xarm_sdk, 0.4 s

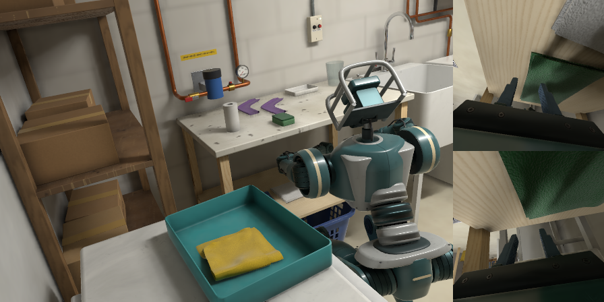R 590 -346 483, 21 -68 -71, 96 29 0, 44. L 530 -153 484, 16 -47 -87, 95 31 1, 44. Base. Camera -1042 645 1390, 92 -12 -38, -18 -97 -14
right.set_servo_cartesian([589.6, -345.5, 483.0, 180.0, 45.0, 107.1])
right.set_gripper_position(340)
left.set_servo_cartesian([530.4, -152.8, 483.8, 179.5, 29.9, 107.6])
left.set_gripper_position(338)
base.move(0.0, 0.0, 0.0)

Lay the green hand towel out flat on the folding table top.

right.set_servo_cartesian([593.8, -341.5, 473.0, 182.9, 44.8, 109.6])
left.set_servo_cartesian([531.7, -147.7, 473.9, 181.9, 29.8, 109.2])
base.move(0.2, 0.0, 0.0)
